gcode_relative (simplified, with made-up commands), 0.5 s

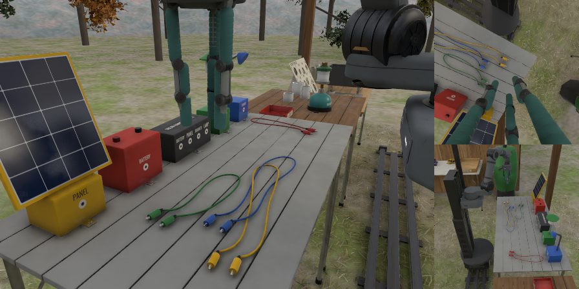R 416 278 1078, 0 0 -100, -93 37 0, 40. Base. Camera 217 643 1195, 42 -83 -36, -89 -45 0

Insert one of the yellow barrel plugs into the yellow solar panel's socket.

M100 (base) 1.0 18.7 0.0
